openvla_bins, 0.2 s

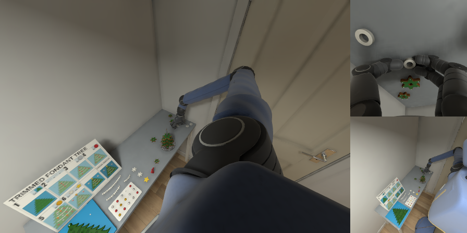R 26 97 1211, -11 60 79, -86 34 -38, 24, tips 0 -23 157, 15 23 157, -15 23 159. Base. Head -55 43. Camera 899, 0 -73 -68

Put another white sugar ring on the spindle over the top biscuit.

128 128 128 128 128 128 33 128 129 128 128 127 128 128 127 128 128 128 128 128 128
